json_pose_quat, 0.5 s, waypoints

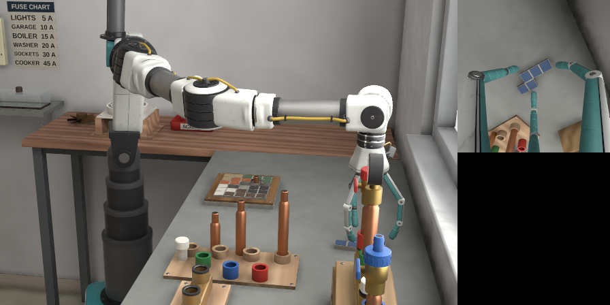R 521 -679 37, 0 0 -100, 6 -100 0, 86, tips 0 -45 200, 53 31 200, -37 22 200. Base. Camera -22 -1926 645, 17 94 -30, 98 -18 0
{"arm": {"position": [0.521, -0.679, 0.037], "rotation": [0.002, -1.000, -0.029, 0.002], "gripper": 0.086, "thumb": [0.000, -0.045, 0.200], "index": [0.053, 0.031, 0.200], "middle": [-0.037, 0.022, 0.200]}, "base": [0.000, 0.000, 0.000]}

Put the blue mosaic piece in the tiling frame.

{"arm": {"position": [0.521, -0.679, 0.034], "rotation": [0.000, -1.000, -0.029, 0.000], "gripper": 0.087, "thumb": [0.000, -0.038, 0.200], "middle": [-0.044, 0.025, 0.200]}}
